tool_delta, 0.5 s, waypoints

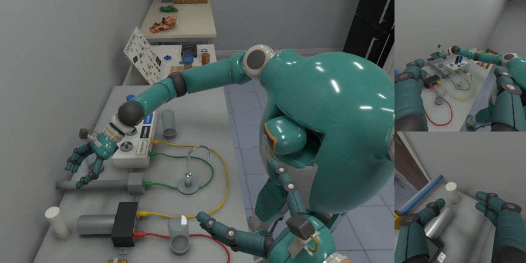R -356 579 530, -67 57 -47, -58 0 82, 57, tips 0 -38 145, 12 37 147, -12 37 146. L 67 349 274, -55 7 83, 80 -25 55, 126, tips 0 75 145, 12 -74 147, -12 -74 147. Base. Camera 1554, -1 63 78, 100 2 0

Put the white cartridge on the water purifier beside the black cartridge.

R500499499500500500499t500500500i500500500m500500500 L500500499500500500500 B509487526
